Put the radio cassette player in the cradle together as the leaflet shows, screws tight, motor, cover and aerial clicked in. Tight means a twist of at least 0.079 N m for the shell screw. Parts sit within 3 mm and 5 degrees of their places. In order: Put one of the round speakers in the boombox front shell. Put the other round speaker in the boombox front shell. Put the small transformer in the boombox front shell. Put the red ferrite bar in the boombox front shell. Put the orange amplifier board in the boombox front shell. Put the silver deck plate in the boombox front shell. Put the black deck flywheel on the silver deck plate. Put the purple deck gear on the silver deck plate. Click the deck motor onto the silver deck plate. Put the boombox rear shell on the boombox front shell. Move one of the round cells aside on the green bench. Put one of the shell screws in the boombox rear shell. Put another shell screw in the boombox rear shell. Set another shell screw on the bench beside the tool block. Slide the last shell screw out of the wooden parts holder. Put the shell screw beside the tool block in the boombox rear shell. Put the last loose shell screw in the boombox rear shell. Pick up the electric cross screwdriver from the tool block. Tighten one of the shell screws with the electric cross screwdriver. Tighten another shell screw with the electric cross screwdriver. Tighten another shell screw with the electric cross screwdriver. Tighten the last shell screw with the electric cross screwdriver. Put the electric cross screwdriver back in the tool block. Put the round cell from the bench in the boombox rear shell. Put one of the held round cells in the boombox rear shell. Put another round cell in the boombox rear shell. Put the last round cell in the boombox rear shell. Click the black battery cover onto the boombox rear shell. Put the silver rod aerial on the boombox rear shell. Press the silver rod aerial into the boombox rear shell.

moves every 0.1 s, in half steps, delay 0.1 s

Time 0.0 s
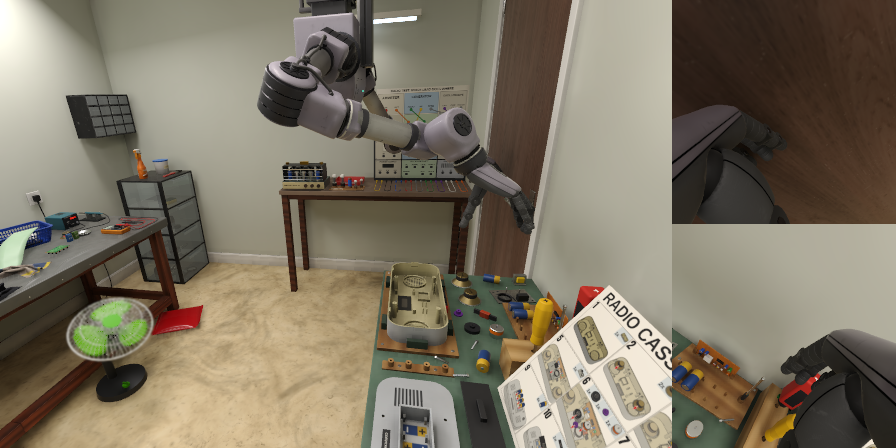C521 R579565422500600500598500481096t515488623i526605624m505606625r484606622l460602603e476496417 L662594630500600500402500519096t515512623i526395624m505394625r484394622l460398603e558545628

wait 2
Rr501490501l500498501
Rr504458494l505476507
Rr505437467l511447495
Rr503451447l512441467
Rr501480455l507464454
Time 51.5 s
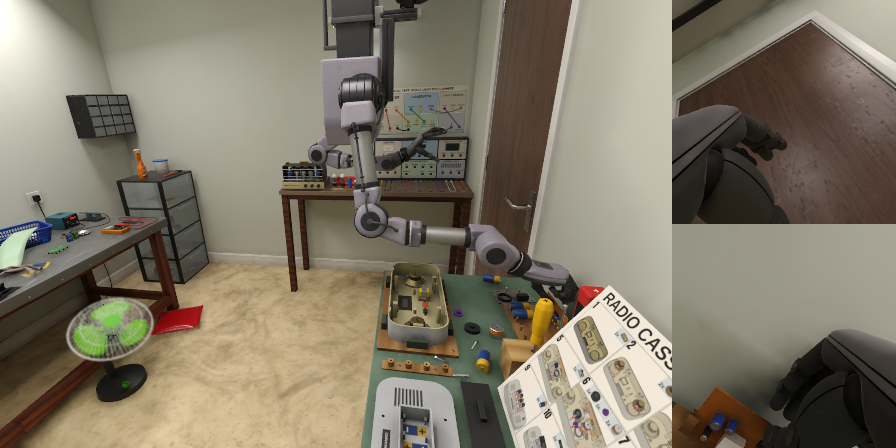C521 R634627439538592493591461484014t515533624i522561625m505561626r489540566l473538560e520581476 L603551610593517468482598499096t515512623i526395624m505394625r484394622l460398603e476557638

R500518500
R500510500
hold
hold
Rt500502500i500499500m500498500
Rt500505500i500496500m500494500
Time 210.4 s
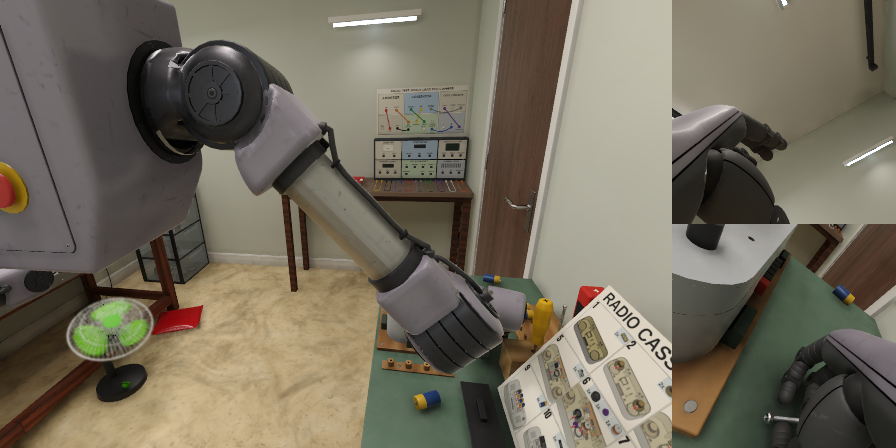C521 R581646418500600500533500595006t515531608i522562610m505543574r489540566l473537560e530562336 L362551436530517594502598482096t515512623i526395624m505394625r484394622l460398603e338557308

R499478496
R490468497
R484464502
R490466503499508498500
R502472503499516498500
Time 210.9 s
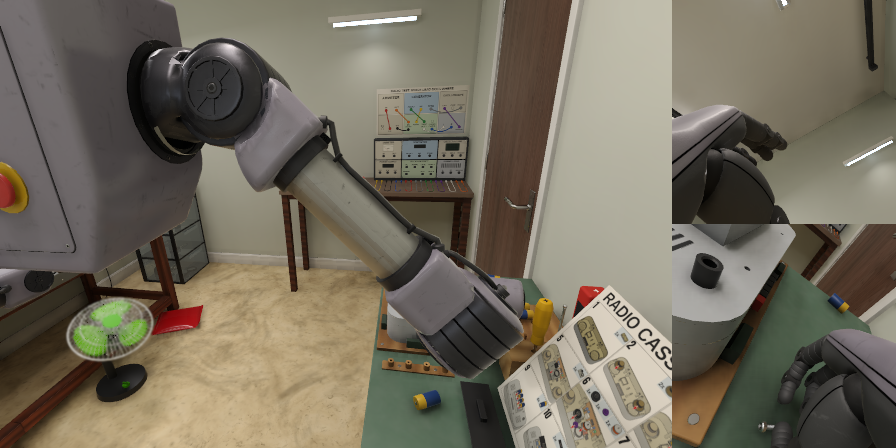C521 R579638417500600499535501594006t515531608i522562610m505543574r489540566l473537560e533558330 L362551436530517594502598482096t515512623i526395624m505394625r484394622l460398603e338557308

R511484501498526497500
R516494500498532497500
R517500499496534495500
R523498500496536495500
R526498500496536495500
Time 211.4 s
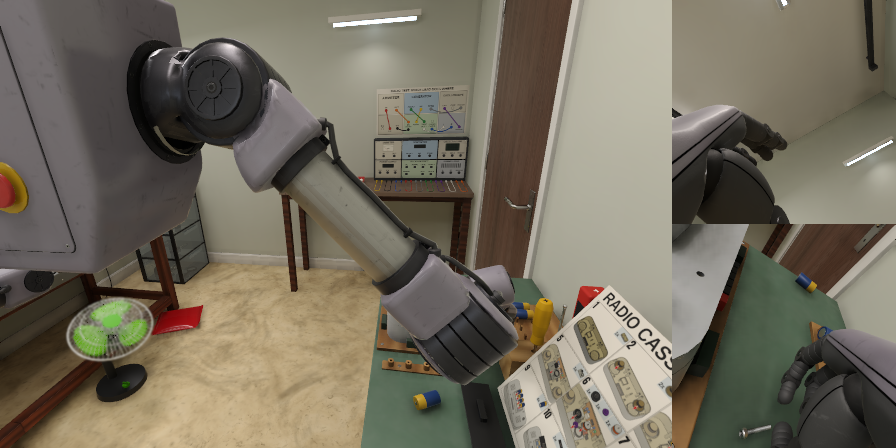C521 R583636417503600496560502580006t515531608i522562610m505543574r489540566l473537560e530561332 L362551436530517594502598482096t515512623i526395624m505394625r484394622l460398603e338557308

R527498499496534495500
R527500499496534495500
R527500499496536495500
R527500499496536495500
R526500497495534497500
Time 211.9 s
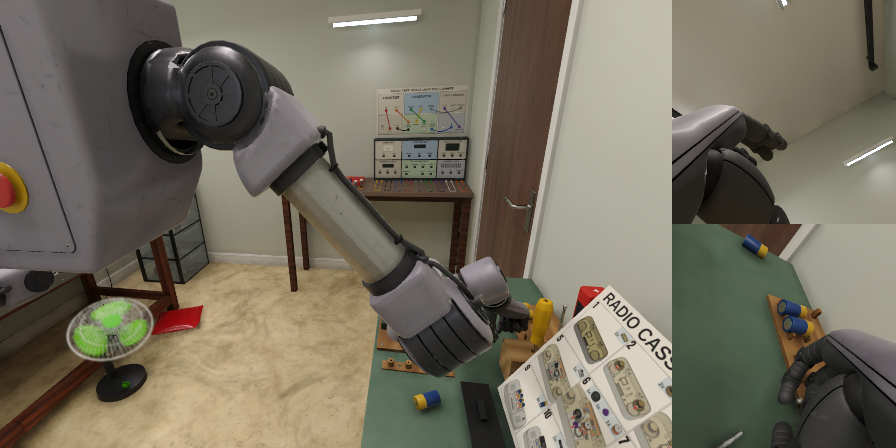C521 R590636417504600492582501557006t515531608i522562610m505543574r489540566l473537560e527565339 L362551436530517594502598482096t515512623i526395624m505394625r484394622l460398603e338557308

R524498499495534497500
R524498499496536495500
R526500500496534495500
R529500498496528495500
R542498495498516497500
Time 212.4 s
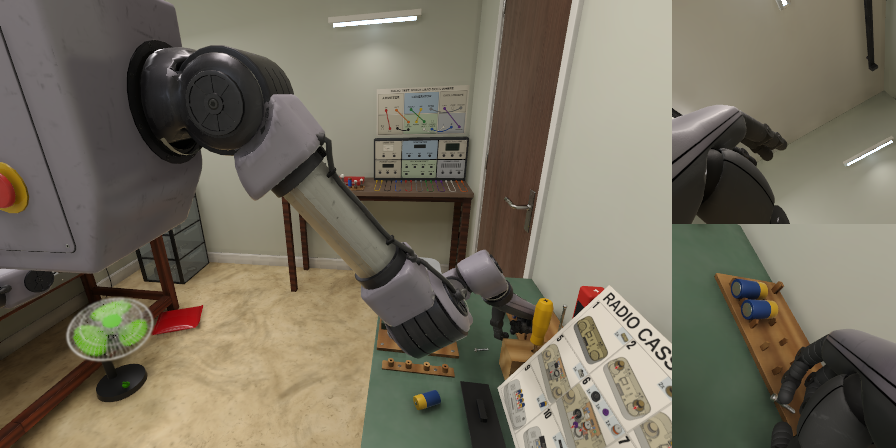C521 R597636416504599487595500530006t515531608i522562610m505543574r489540566l473537560e525567350 L362551436530517594502598482096t515512623i526395624m505394625r484394622l460398603e338557308

R552498492499506498500
R543498494
R526498497
R509500498
R504500499
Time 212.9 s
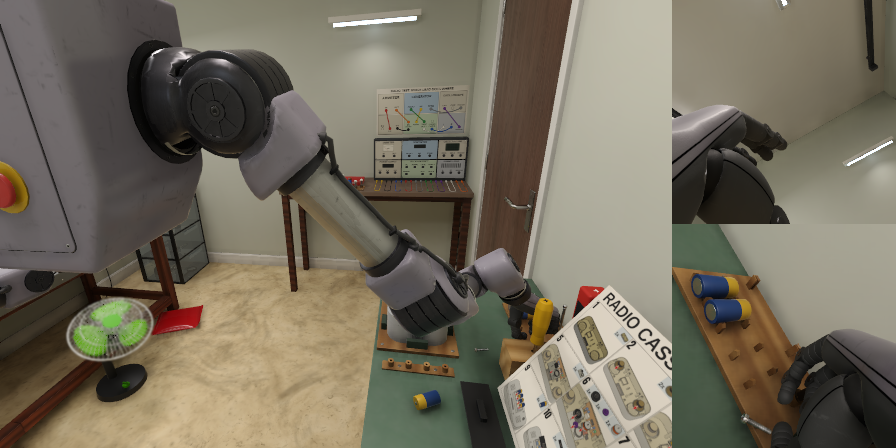C521 R606635415504599486596500527006t515531608i522562610m505543574r489540566l473537560e528565355 L362551436530517594502598482096t515512623i526395624m505394625r484394622l460398603e338557308

hold
R500500500
hold
hold
R498514501500498500500
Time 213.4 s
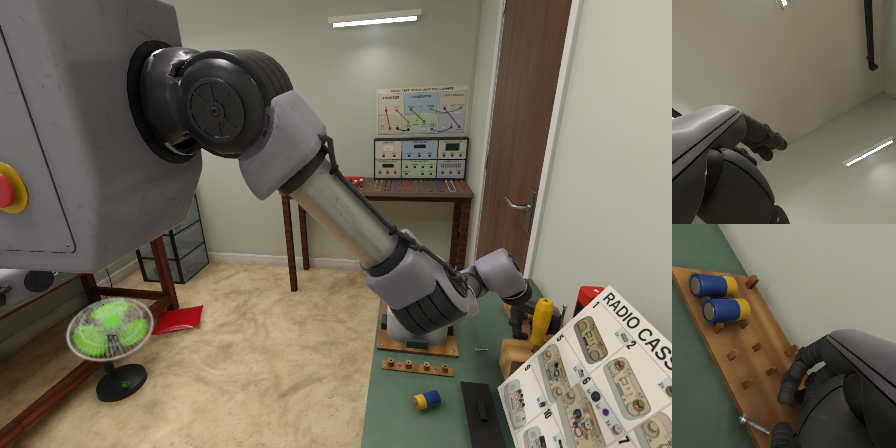C521 R606635414504599486596500527006t515531608i522562610m505543574r489540566l473537560e528565355 L362551436530517594502598482096t515512623i526395624m505394625r484394622l460398603e338557308

R497528500500496500500
R496534498500496500500
R499534498500496500500
R500528500
R498520501
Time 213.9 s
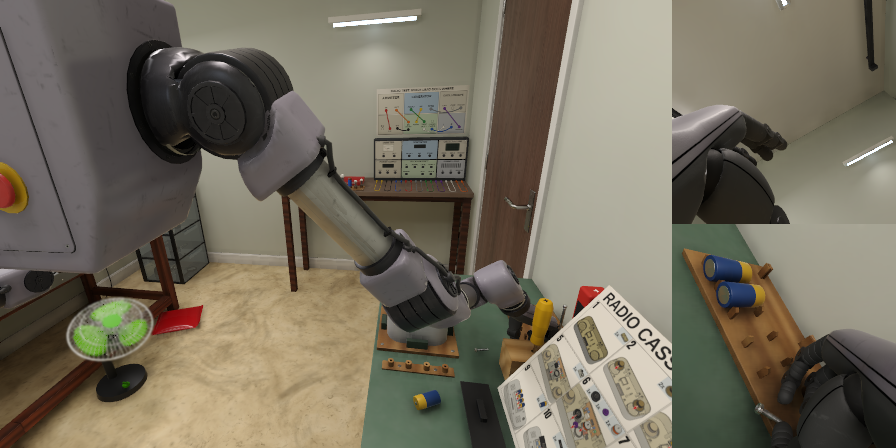C521 R606643414504599486595500530006t515531608i522562610m505543574r489540566l473537560e525566359 L362551436530517594502598482096t515512623i526395624m505394625r484394622l460398603e338557308

R500510500
hold
R499502498
Rt500501500i500499501
Rt500504500i499496501
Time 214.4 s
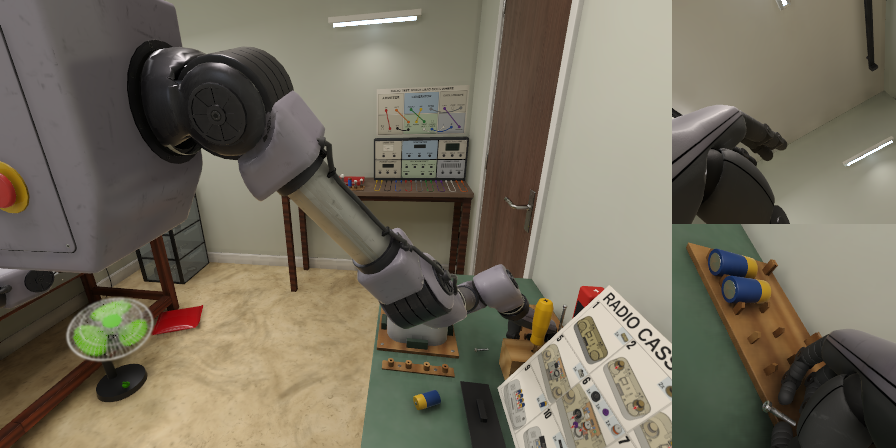C521 R606644414505599487595500531006t515532608i522561609m505543574r489540566l473537560e525566361 L362551436530517594502598482096t515512623i526395624m505394625r484394622l460398603e338557308

hold
Rt500504500i499495500
Rt500503500i499495500
Rt500503500i499495500
Rt500503500i499496500
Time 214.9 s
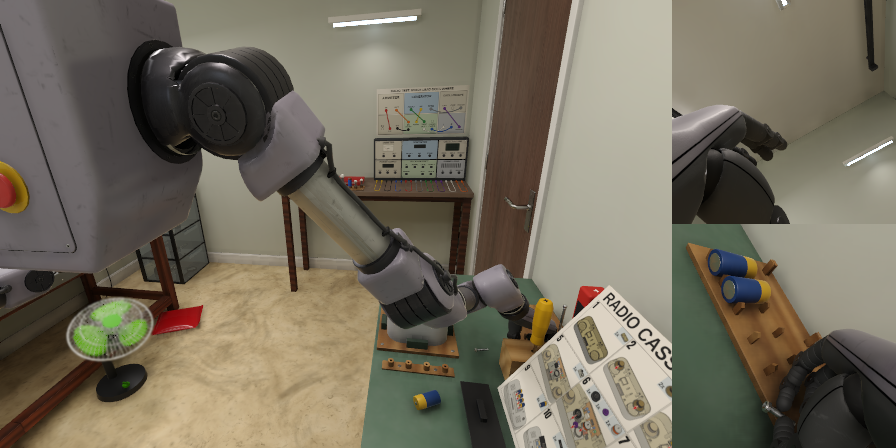C521 R606644414505599487595500530000t515537609i521554609m505543574r489540566l473537560e525566361 L362551436530517594502598482096t515512623i526395624m505394625r484394622l460398603e338557308

Rt500504500i500497500
Rt500504500
Rt501501499
Rt501503498i500497498m500500498r500500498l500500498
Rm500500497r500500497
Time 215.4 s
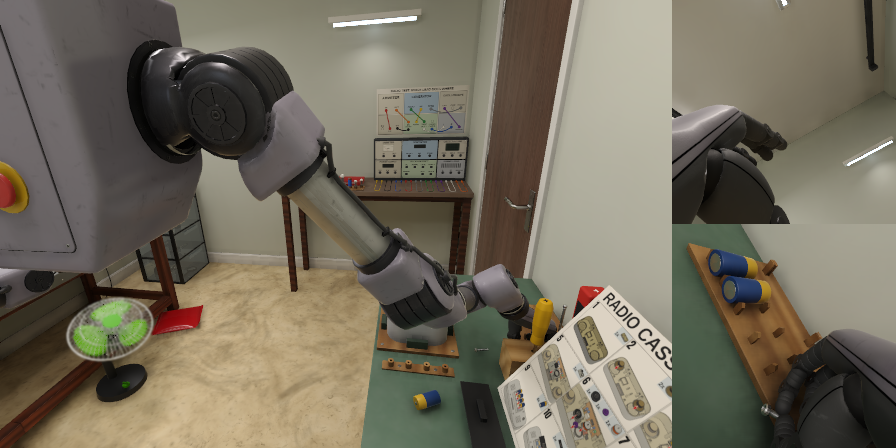C521 R606644414505599487595500530000t515538609i521551609m505543574r489540565l473537559e525566361 L362551436530517594502598482096t515512623i526395624m505394625r484394622l460398603e338557308

Rt501504498i500496498m500500497r500500497l500500497
Rm500500497r500500497
Rm500500497r500500497l500500498
Rm500500497r500500497l500500498
hold
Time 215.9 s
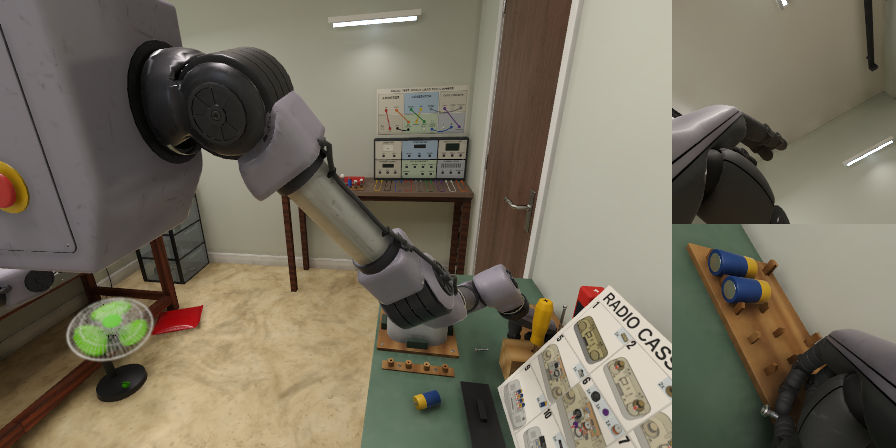C521 R606644414505599487595500530000t515538608i521551609m505543568r489540560l473537555e525566361 L362551436530516594502598482096t515512623i526395624m505394625r484394622l460398603e338557308

Rm500500497r500501498l500501498
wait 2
Rm500501498r500501499l500501499
R502500499
R502498499
R499496498
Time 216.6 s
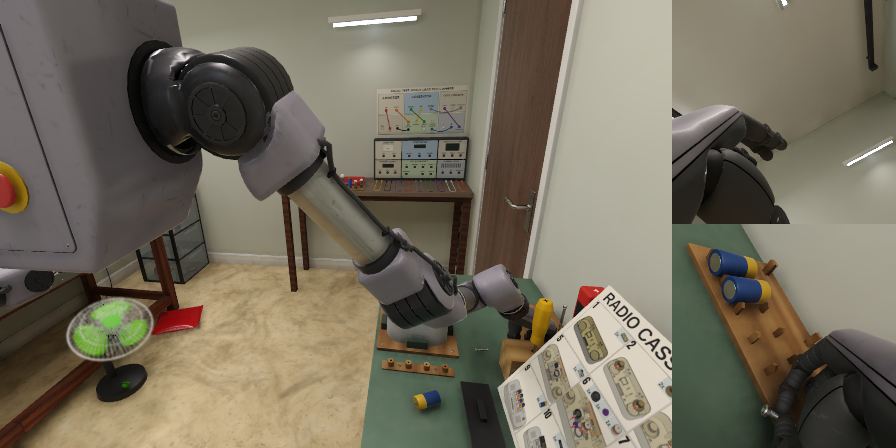C521 R606644414504599487595500530000t515538608i521551609m505544564r488542557l473539553e525566361 L362551436530517594502598482096t515512623i526395624m505394625r484394622l460398603e338557308

R500492500
R500490500
R501484502
R500484500
R500488500
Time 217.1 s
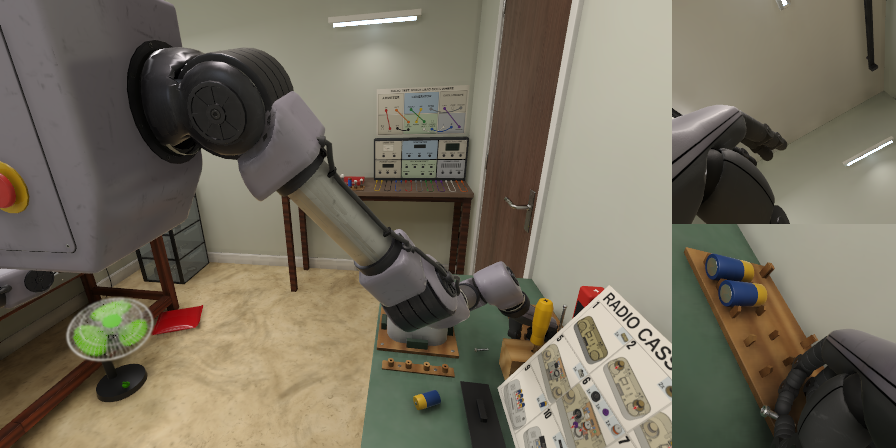C521 R606642414505599486595500530000t515538609i521551609m505544564r488542557l472539553e525566359 L362551436530517594502598482096t515512623i526395624m505394625r484394622l460398603e338557308

hold
hold
hold
R497500502500494500500
R494500505501488502500
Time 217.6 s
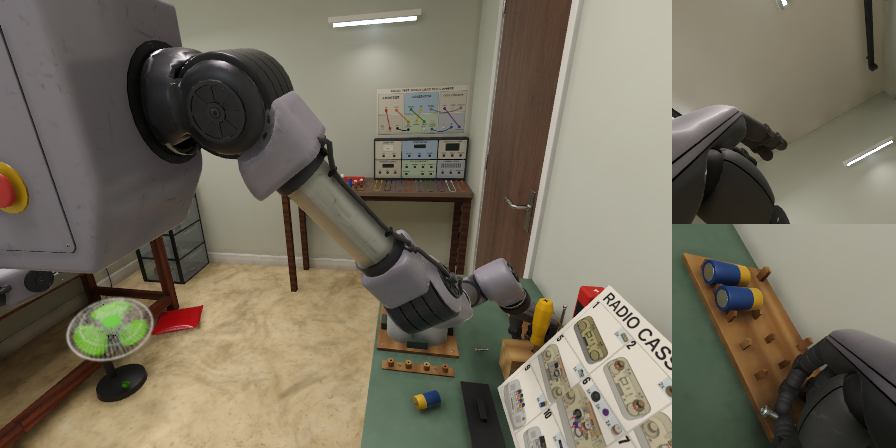C521 R606640414505599487595500532000t515538609i521551609m505544564r488542557l472539553e526566357 L362551436530517594502598482096t515512623i526395624m505394625r484394622l460398603e338557308

R487500510501480502500
R482500516501472502500
R479500519501466502500
R478500520502464503500
R478500520502464503500
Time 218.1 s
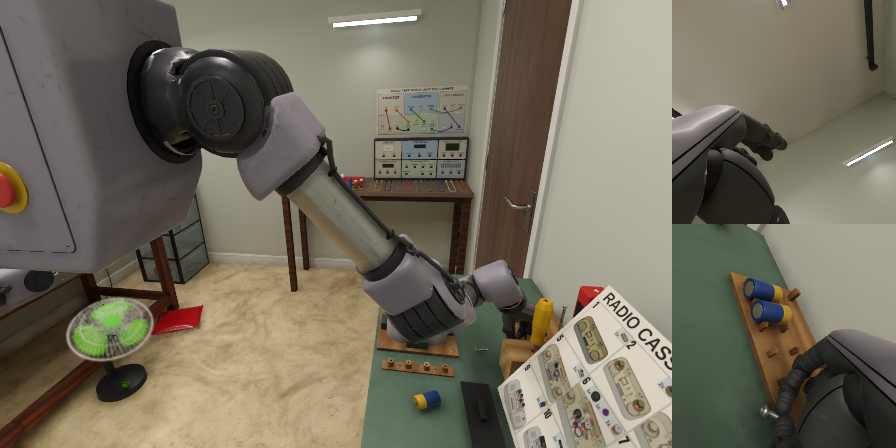C521 R601641419506599489583501555000t515538609i521551609m505544564r488542557l472539553e526566352 L362551436530517594502598482096t515512623i526395624m505394625r484394622l460398603e338557308

R478500520502464503500
R478502520501464502500
R476500521503462500500
R478500520504464502500
R478500517502464503500
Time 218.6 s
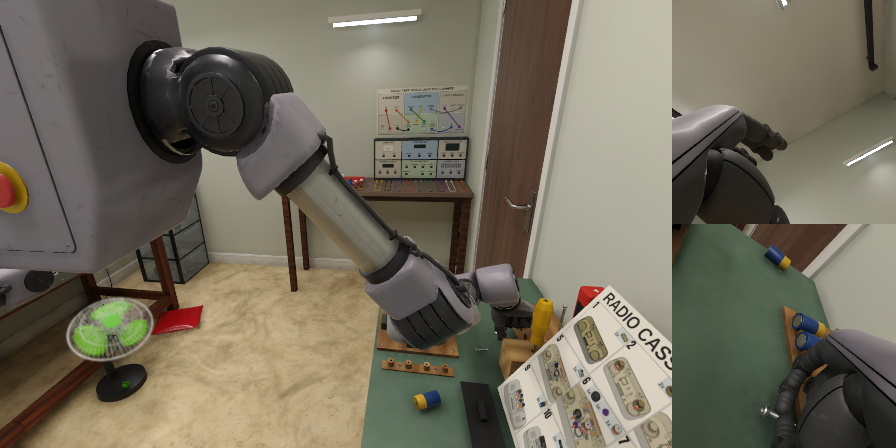C521 R596641424508599493563500578000t515538609i521551609m505544564r488542557l472539553e527566350 L362551436530517594502598482096t515512623i526395624m505394625r484394622l460398603e338557308

R478500520502462503500
R476500521502462503500
R478500520501466502500
R482500516501468502500
R489500512501472502500
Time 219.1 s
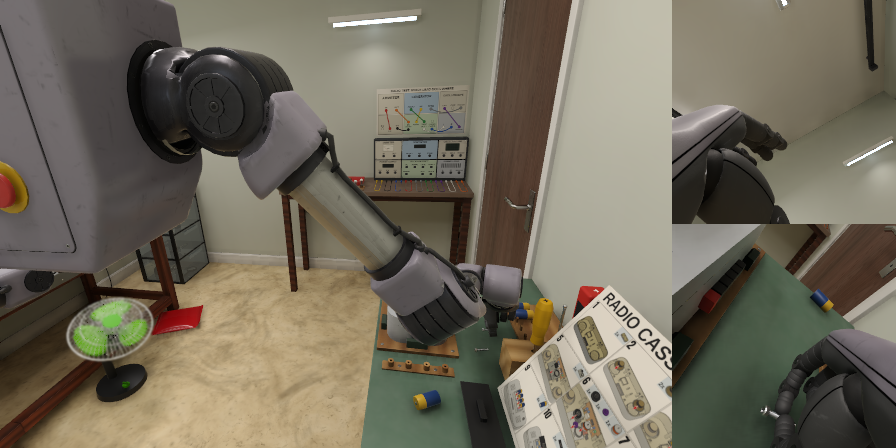C521 R590641429508600497535500594000t515538609i521551609m505544564r488542557l472539553e529564350 L362551436530517594502598482096t515512623i526395624m505394625r484394622l460398603e338557308

R493502508501478502500
R494510505
R491520505498496501500
R494524505
R497520502
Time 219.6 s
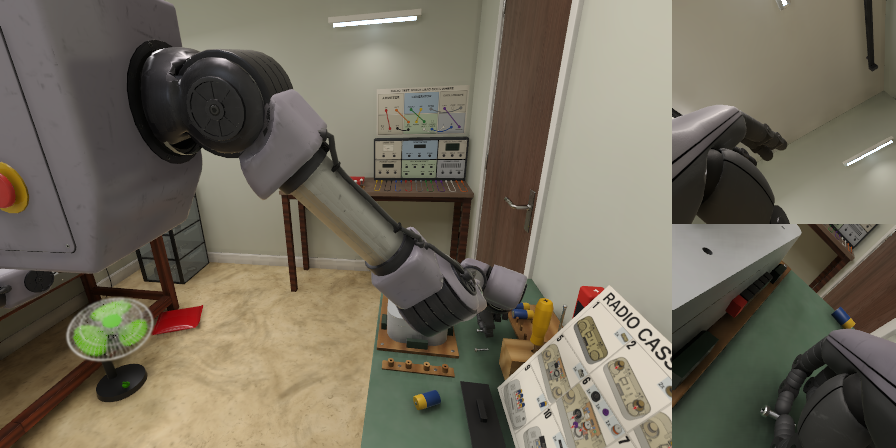C521 R587644431507600498522500598000t515538609i521551609m505544564r488542557l472539553e529563355 L362551436530517594501598482096t515512623i526395624m505394625r484394622l460398603e338557308

R500510500
hold
hold
hold
Rt501502499i500498499
Rt500499500i500499500
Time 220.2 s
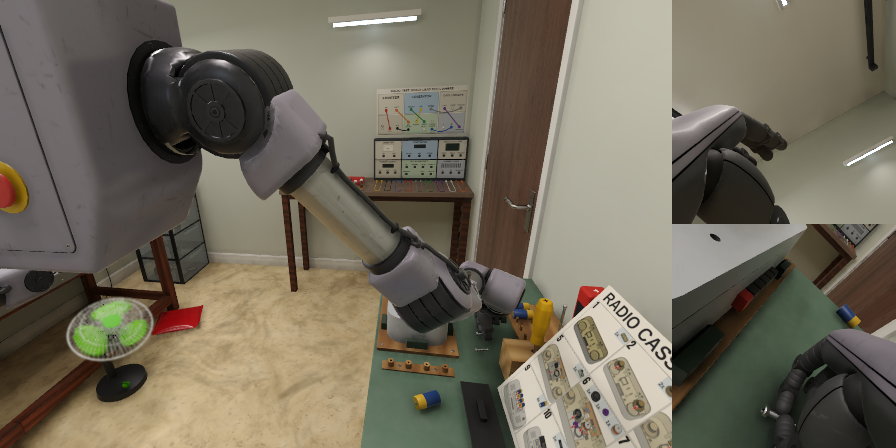C521 R587646431507600498522500598000t515538609i521551609m505544564r488542557l472539553e529564356 L362551436530517594502598482096t515512623i526395624m505394625r484394622l460398603e338557308

Ri500501500
Rt500499500
Rt500498500i500505500m500499503r500499502l500499502
Rt500494500i501508500m500499506r500499505l500499504
Rt500493500i501509500m500499507r500499506l500499505
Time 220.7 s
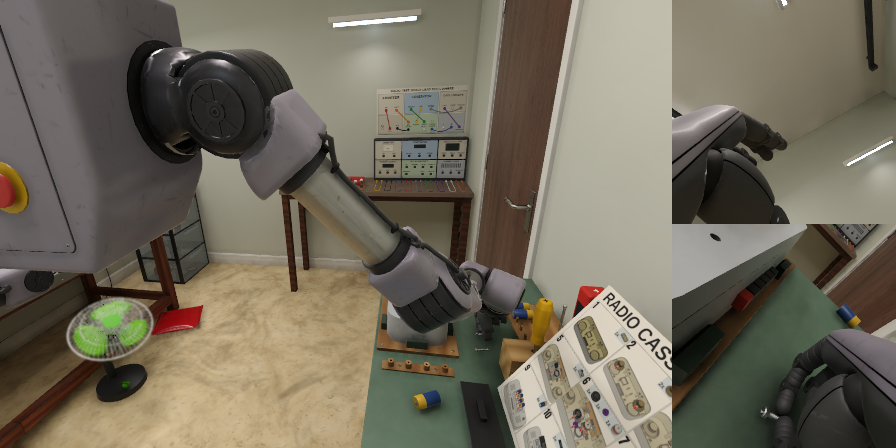C521 R587646431507600498522500598000t515535609i522556609m505543567r488541560l473538555e529564356 L362551436530517594502598482096t515512623i526395624m505394625r484394622l460398603e338557308

Rt500496500m500500506r500499505l500499504
Rt500499500m500500504r500499504
R500502500r500500502
Rr500500501l500500501
Rm500500501
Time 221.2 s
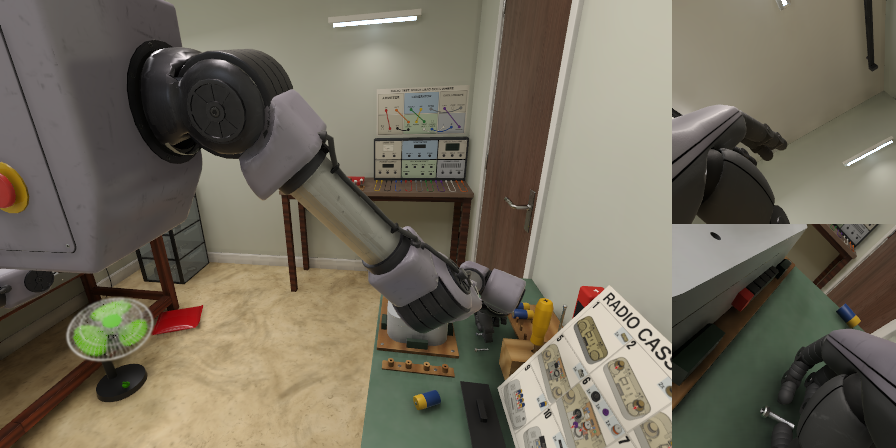C521 R588646431507600498522500598007t515531609i522562609m505543573r489540566l473537559e529564356 L362551436530517594502598482096t515512623i526395624m505394625r484394622l460398603e338557308

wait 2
R502488499
R500476497
R501472494500504500500
R497476492501510502500
R494480489501520502500
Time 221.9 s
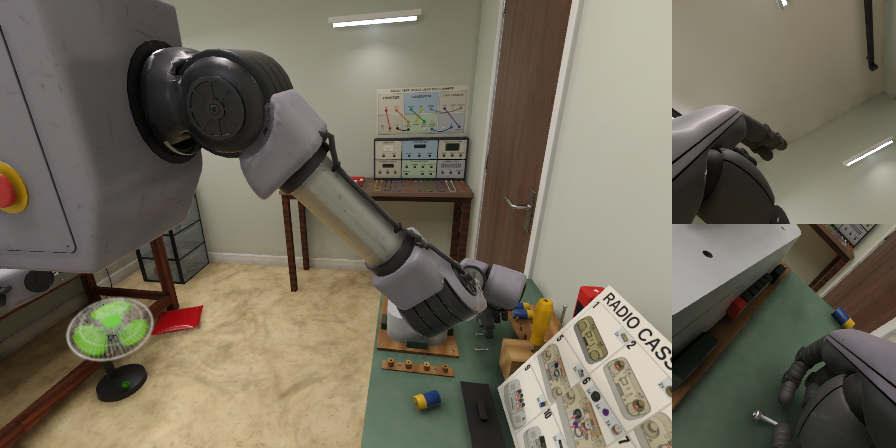C521 R587641431507600498524500597007t515531609i522562609m505543574r489540566l473537559e530563350 L362551436530517594502598482096t515512623i526395624m505394625r484394622l460398603e338557308

R493482485501530502500
R494484482501536502500
R494484482503536500500
R492484483503536500500
R492484483501536502500
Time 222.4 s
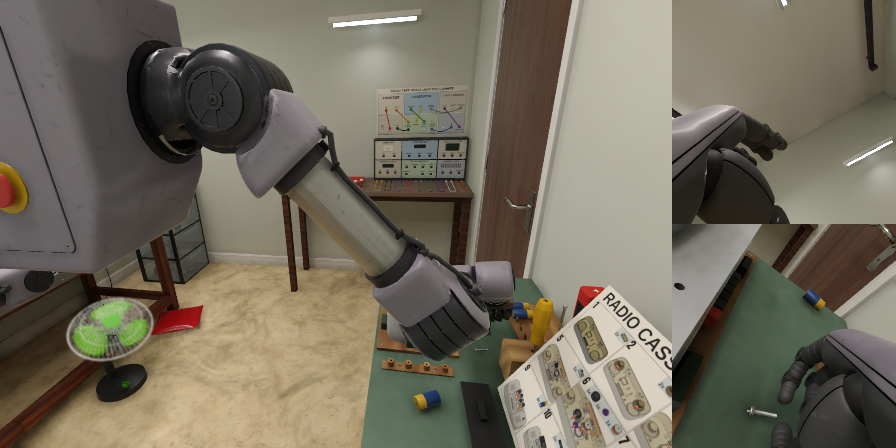C521 R586637427506600498548499588007t515531609i522562609m505543574r489540566l473537559e529564342 L362551436530517594502598482096t515512623i526395624m505394625r484394622l460398603e338557308

R494484482501538502500
R494484482503534500500
R493486485501530502500
R496490488501524502500
R498492494501516502500
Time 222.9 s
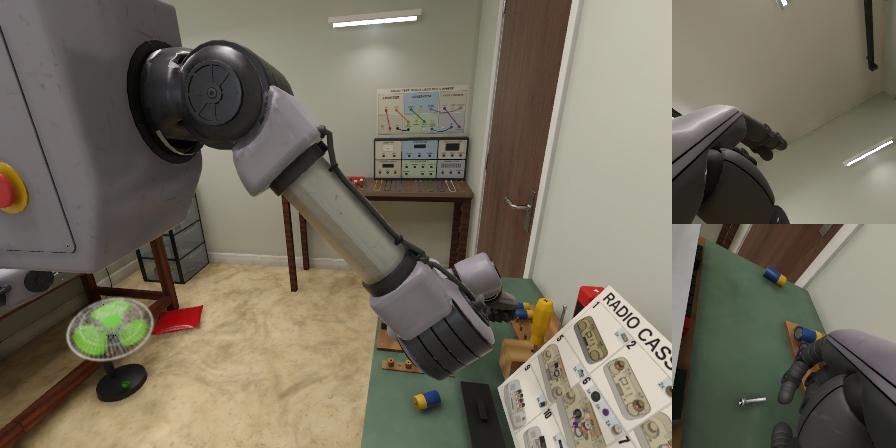C521 R584633422504600498572499569007t515531609i522562609m505543574r489540566l473537559e527564336 L362551436530517594502598482096t515512623i526395624m505394625r484394622l460398603e338557308

R499496496500508500500
R500498497500504500500
R499500498
hold
hold
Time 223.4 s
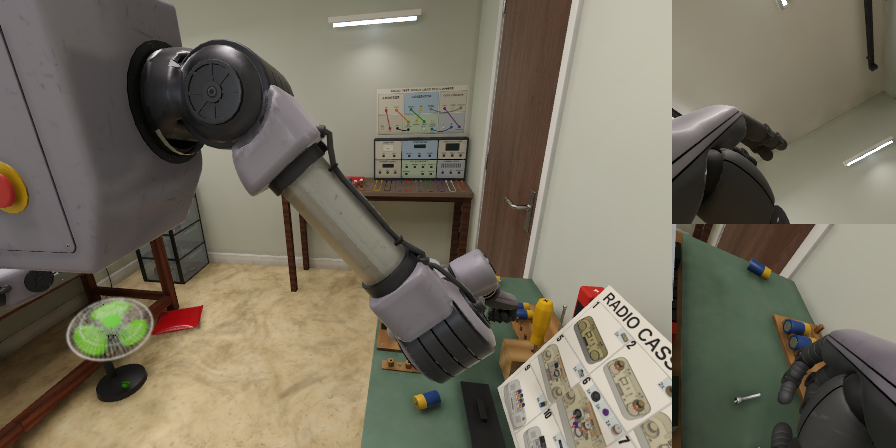C521 R583631421503600498578498563007t515531609i522562609m505543574r489540566l473537559e527564335 L362551436530517594502598482096t515512623i526395624m505394625r484394622l460398603e338557308

hold
B502501499
B505503496
B508505493
B512507490
B515510487
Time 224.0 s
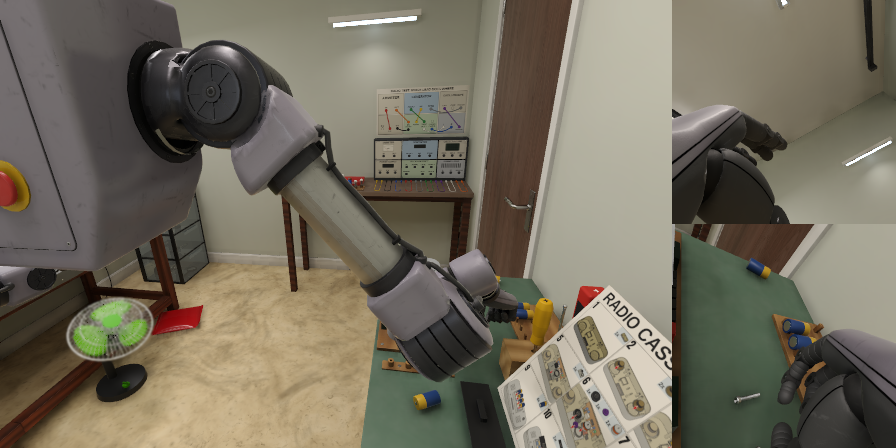C521 R584631421503600498579498562007t515531609i522562609m505543574r489540566l473537559e526564336 L362551438531517594501598482096t515512623i526395624m505394625r484394622l460398603e337557311

B519512485
B522513482
B525515479
B528517477
B532519474
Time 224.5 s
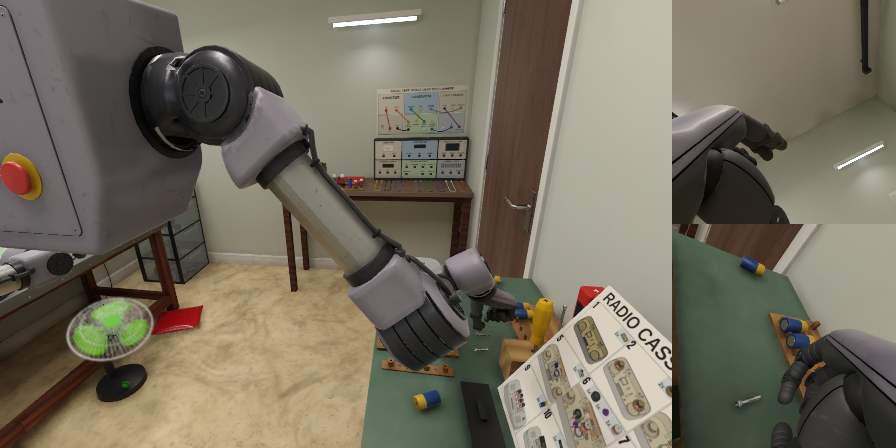C521 R583631422503600498582498557007t515531609i522562609m505543574r489540566l473537559e521564340 L364551453536516592500598482096t515512623i526395624m505394625r484394622l460398603e330557327

B535521471
B537522470
B540524467
B543525465
B546527462
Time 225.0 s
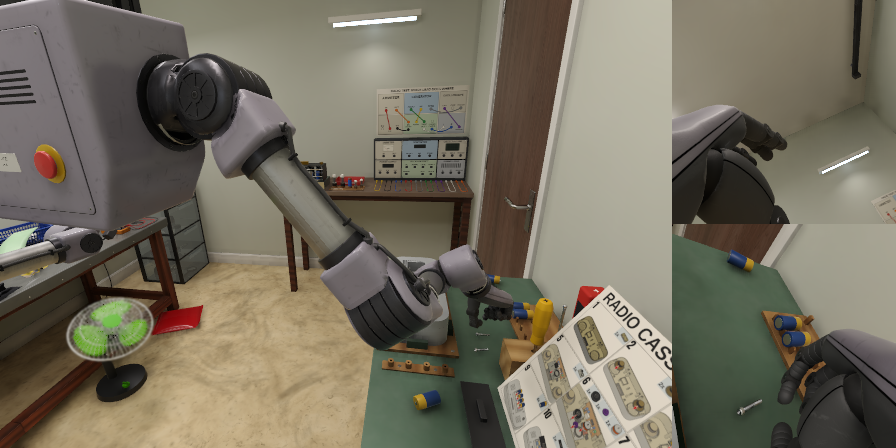C521 R583631425503600498588498547007t515531609i522562609m505543574r489540566l473537559e510564352 L368551481547517587498598482096t515512623i526395624m505394625r484394622l460398603e319557365

B549528460
B551530458
B554531456
B556532455
B558533454
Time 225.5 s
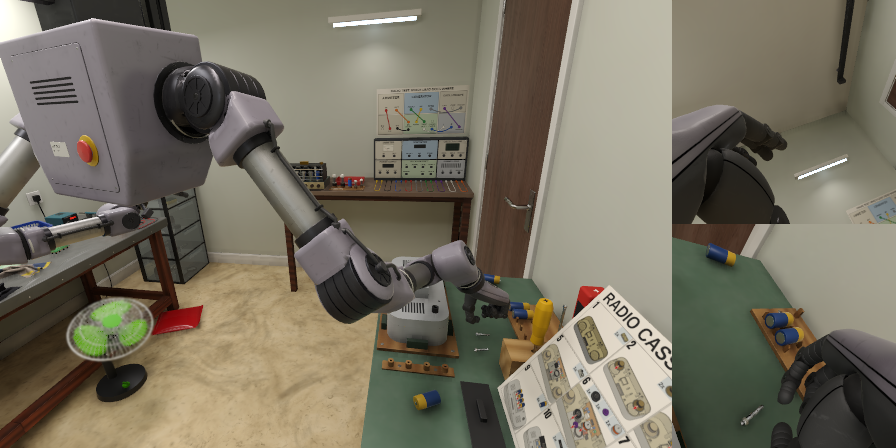C521 R582632428502600498594498533007t515531609i522562609m505543574r489540566l473537559e500564367 L379550517560516579495598483096t515512623i526395624m505394625r484394622l460398603e313557409

B560535451
B561535450
B563535449
B563536449
B565537447
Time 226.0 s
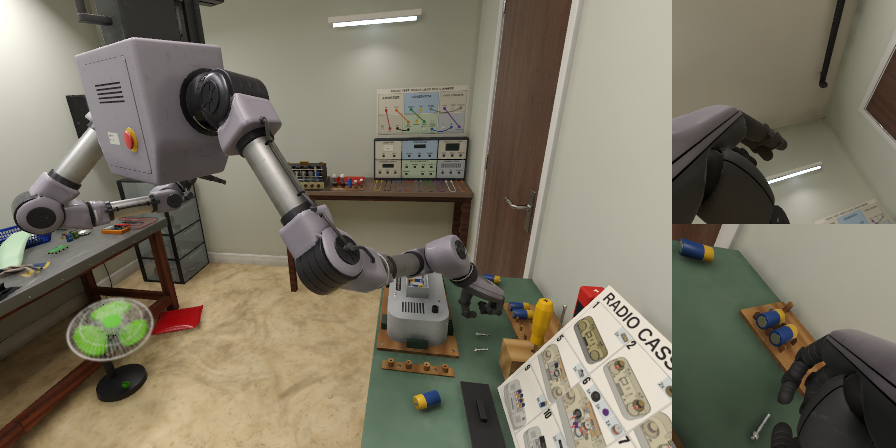C521 R583632432502600497599498517007t515531609i522562609m505543574r489540566l473537559e492564383 L397550552572516568493598484096t515512623i526395624m505394625r484394622l460398603e314557452

B566537446
B566537447
B568538445
B567538445
B568539444
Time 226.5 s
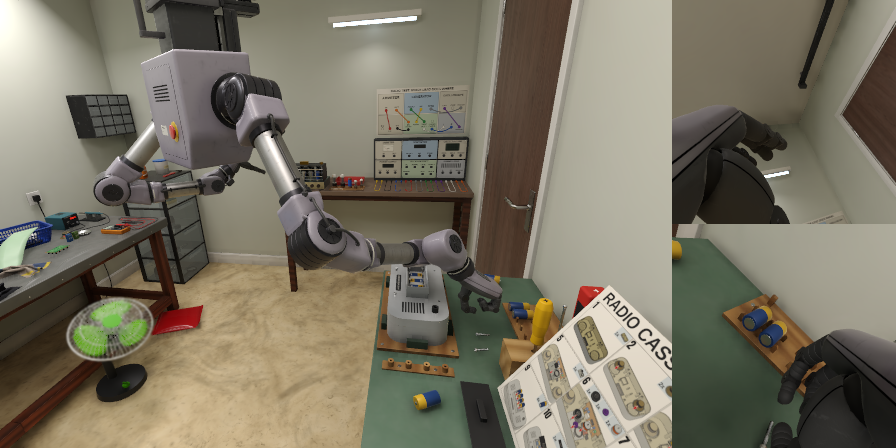C521 R585631436501600497600498495007t515531609i522562609m505543574r489540566l473537559e485564411 L429551594585516550489598486096t515512623i526395624m505394625r484394622l460398603e328557521

B567538446
B568538446
B567538446
B567538446
B566537446
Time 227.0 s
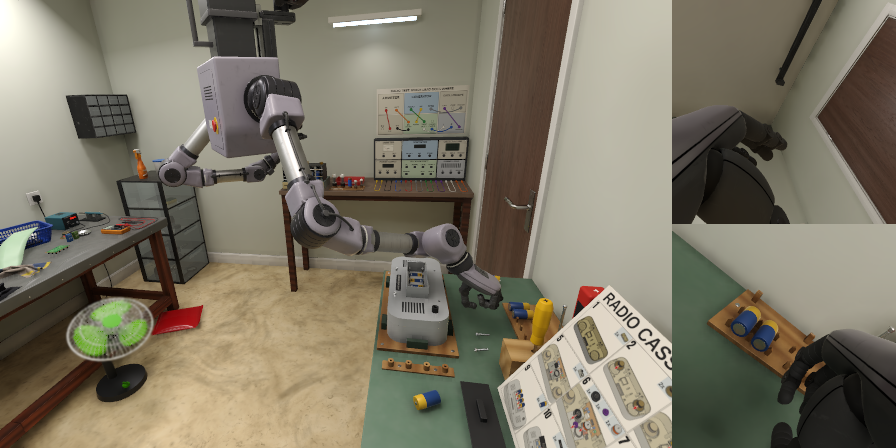C521 R587631439501600497597498477007t515531609i522562609m505543574r489540566l473537559e484564430 L462550623593516534487598488096t515512623i526395624m505394625r484394622l460398603e347557564

B564536447
B563535449
B562535450
B561535451
B560535451
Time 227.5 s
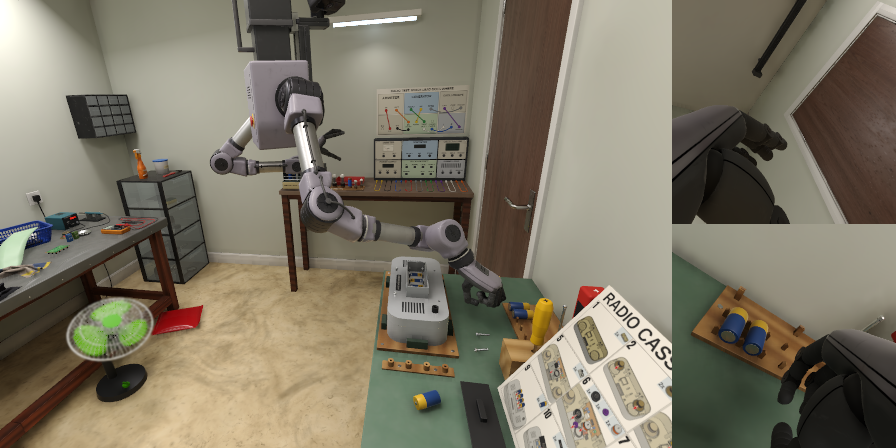C521 R589631442500600496590498457007t515531609i522562609m505543574r489540566l473537559e488564458 L507551648598516514485598491096t515512623i526395624m505394625r484394622l460398603e385557619

B557533453
B555532455
B554531456
B552530458
B549528460
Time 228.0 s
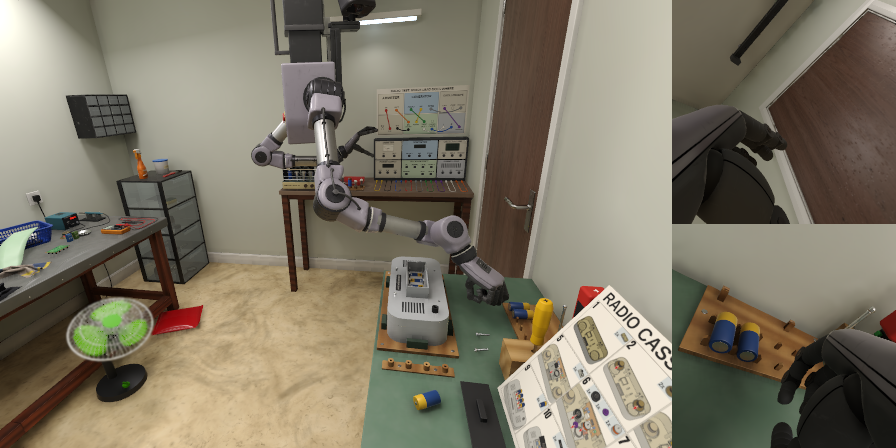C521 R593632445500600497582498442007t515531609i522562609m505543574r489540566l473537559e495564476 L546550661599516497484598494096t515512623i526395624m505394625r484394622l460398603e420557653

B547527461
B544526464
B540524467
B537522470
B535521471
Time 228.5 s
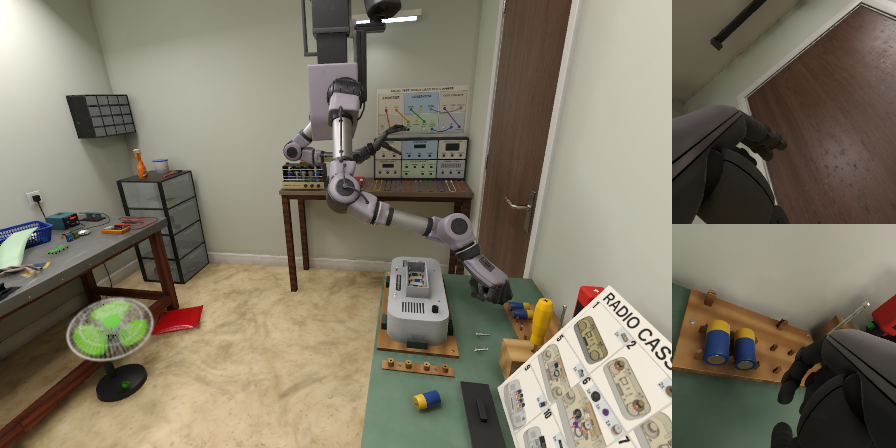C521 R595632445499600497573498432007t515531609i522562609m505543574r489540566l473537559e502564490 L578550667597516484483598496096t515512623i526395624m505394625r484394622l460398603e451557675

B533520473
B530518476
B526515479
B522513482
B518511484
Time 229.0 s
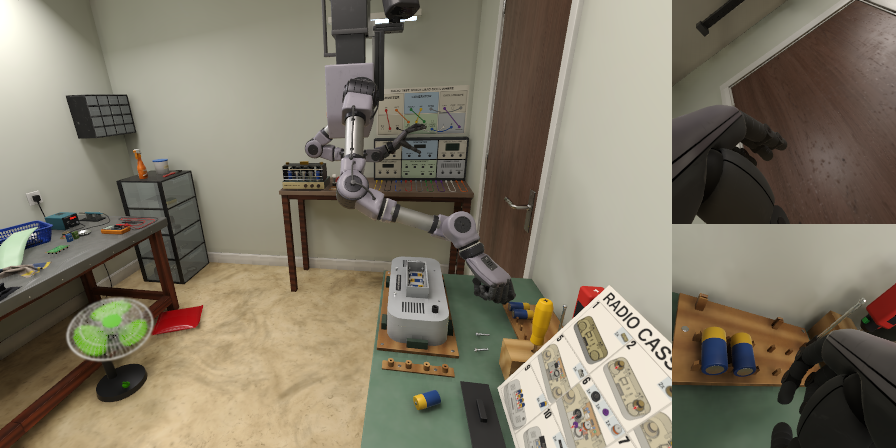C521 R597631446499600497567498426007t515531609i522562609m505543574r489540566l473537559e507564497 L599550668596516476482598498096t515512623i526395624m505394625r484394622l460398603e470557685

B515510487
B512508490
B509506493
B506503495
hold
